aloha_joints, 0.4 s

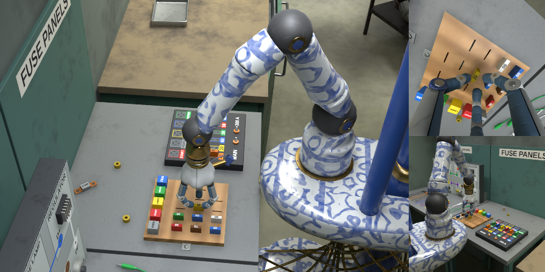R joints -40 25 -13 125 11 32 -79, 381 174 59, -1 0 -100, -12 99 0, 26, tips 0 -21 147, 18 10 147, -18 10 146. Torso joints 518. Base. Camera 181 1155 1212, 14 -72 -68, -98 -20 1
[-0.695, 0.431, -0.233, 2.184, 0.198, 0.556, -1.378, 0.18, 0.000, -0.021, 0.147, 0.018, 0.010, 0.147, -0.018, 0.010, 0.146, 0.518, 0.000, 0.000, 0.000]

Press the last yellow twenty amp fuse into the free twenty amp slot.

[-0.682, 0.440, -0.223, 2.192, 0.209, 0.535, -1.393, 0.19, 0.000, -0.022, 0.147, 0.018, 0.010, 0.147, -0.019, 0.010, 0.146, 0.518, 0.000, 0.000, 0.000]
